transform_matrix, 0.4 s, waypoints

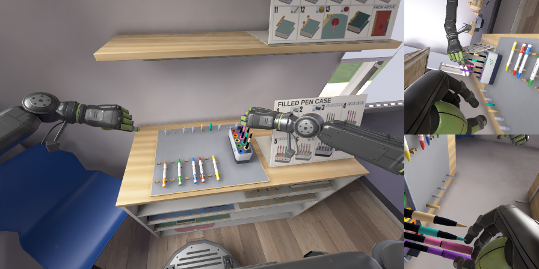R 541 -259 197, 86 1 -50, 5 99 10, 11, tips 22 26 125, 22 62 124, 5 42 113, -9 34 64, -20 35 59. L 514 194 226, 47 -42 -78, 37 89 -26, 0, tips 21 -37 125, 21 -66 126, 5 -37 69, -9 -34 64, -20 -36 59. Base. Camera 101 -10 586, 69 -9 -72, -13 -99 0
right matrix: -0.502 0.046 0.864 0.541 0.107 0.994 0.009 -0.259 -0.858 0.097 -0.504 0.197; gripper: 0.011; thumb: 0.022 0.026 0.125; index: 0.022 0.062 0.124; middle: 0.005 0.042 0.113; ring: -0.009 0.034 0.064; little: -0.020 0.035 0.059
left matrix: -0.801 0.374 0.468 0.514 0.169 0.890 -0.423 0.194 -0.574 -0.260 -0.776 0.226; gripper: 0.000; thumb: 0.021 -0.037 0.125; index: 0.021 -0.066 0.126; middle: 0.005 -0.037 0.069; ring: -0.009 -0.034 0.064; little: -0.020 -0.036 0.059
base: 0.000 0.000 0.000

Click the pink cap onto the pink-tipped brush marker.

right matrix: -0.514 0.086 0.854 0.523 0.119 0.992 -0.028 -0.254 -0.849 0.088 -0.520 0.211; gripper: 0.012; index: 0.022 0.061 0.124; middle: 0.005 0.043 0.114; ring: -0.009 0.035 0.064; little: -0.019 0.034 0.060
left matrix: -0.801 0.374 0.468 0.514 0.168 0.890 -0.424 0.194 -0.575 -0.261 -0.776 0.226; ring: -0.009 -0.033 0.065; little: -0.019 -0.035 0.059
